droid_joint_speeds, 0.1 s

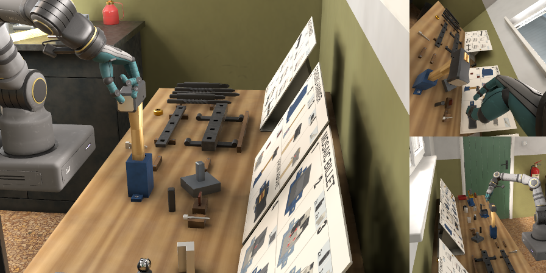R joints -81 -32 -112 76 13 78 -96, 413 -268 1053, 25 -8 -96, 61 79 9, 10, tips 13 23 104, 14 55 105, 5 36 62. Torso joints 456. Camera 727 -1342 1396, -14 92 -36, 99 14 -2

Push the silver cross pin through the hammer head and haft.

[-0.33, -0.68, -0.12, -0.21, -0.27, 0.02, -0.97, 0.83, 0.000, 0.000, 0.000, 0.000, 0.000, 0.000, 0.000, 0.000, 0.000, 0.006]
